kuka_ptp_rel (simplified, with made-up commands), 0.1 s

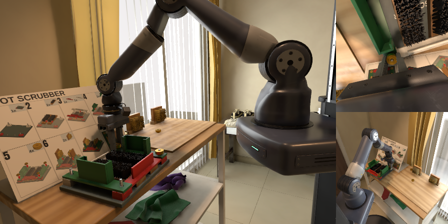R joints 15 60 70 0 49 16, 582 -145 53, 1 -1 -100, 52 85 0, 26. Torso joints 536. Base. Camera 417 587 314, -4 -98 -20, -100 5 -6

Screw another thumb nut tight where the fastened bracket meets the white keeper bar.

PTP_REL {A1 -0.03, A2 -0.02, A3 0.06, A4 -0.14, A5 -0.10, A6 11.96}
GRIP(0.0)
